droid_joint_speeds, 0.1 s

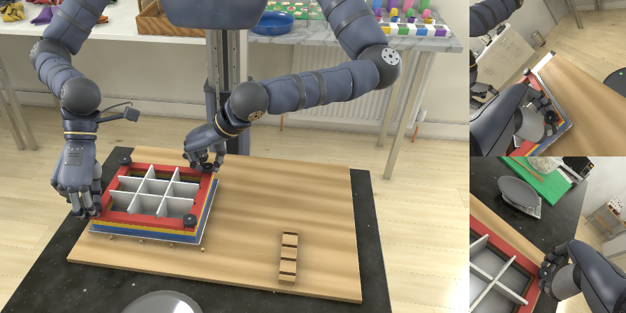R joints 35 33 -47 99 23 -71 43, 578 -166 79, 0 0 -100, 100 6 0, 19, tips 14 30 124, 24 64 125, 6 64 125, -10 41 57, -21 40 52. L joints 47 33 -67 100 81 -66 -48, 424 37 79, 0 1 -100, 20 98 1, 19, tips 17 -29 125, 23 -63 125, 6 -62 125, -9 -41 57, -21 -41 52. Torso joints 873. Base. Camera 1074 203 635, -77 -12 -62, -14 99 -2

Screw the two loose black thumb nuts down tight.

[-0.02, -0.70, 0.15, -0.29, -1.06, -1.26, 1.51, 0.96, 0.000, 0.000, 0.000, 0.000, 0.000, 0.000, 0.000, 0.000, 0.000, 0.000, 0.000, 0.000, -0.004, 0.012, -0.005, 0.39, -0.55, -0.24, -0.79, 0.56, -1.07, -1.91, 0.96, 0.000, 0.000, 0.000, 0.000, 0.000, 0.000, 0.000, 0.000, 0.000, 0.000, 0.000, 0.000, 0.000, 0.000, 0.000, 0.001, 0.000, 0.000, 0.00]
